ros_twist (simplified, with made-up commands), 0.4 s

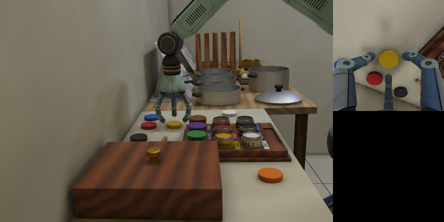R 542 -24 37, 1 0 -100, -18 98 0, 70, tips 0 -43 147, 37 21 147, -37 22 147. Base. Camera 300 1046 367, 23 -93 -27, -97 -23 -6

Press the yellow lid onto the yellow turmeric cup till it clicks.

twist: {linear: {x: -0.001, y: 0.002, z: -0.055}, angular: {x: 0.00, y: 0.00, z: 0.00}}
gripper: {position: 0.037}
thumb: {thumb_x: 0.000, thumb_y: 0.041, thumb_z: -0.010}
index: {index_x: -0.049, index_y: -0.030, index_z: -0.015}
middle: {middle_x: 0.050, middle_y: -0.029, middle_z: -0.015}
cmd_vel: {linear: {x: 0.000, y: 0.000}, angular: {z: 0.000}}
